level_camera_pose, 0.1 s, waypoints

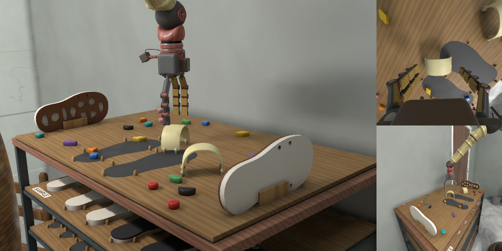R -48 262 1192, -1 100 1, -29 0 -96, 109. Base. Camera 369, -1 24 97, 100 3 0
R488565548499600501471500404109 B500500500

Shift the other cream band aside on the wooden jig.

R489573548499600500471500404109
